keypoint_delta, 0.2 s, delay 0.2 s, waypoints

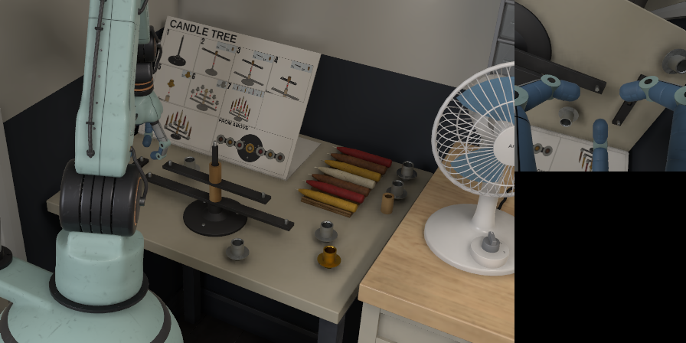R -223 918 1455, 1 100 -4, -80 3 60, 47, tips 0 -32 133, 27 15 133, -27 16 132. Base. Camera 1039, 1 55 83, 100 -2 0

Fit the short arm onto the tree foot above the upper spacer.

R451540566505502511491498505t500500500i501500500m499500500
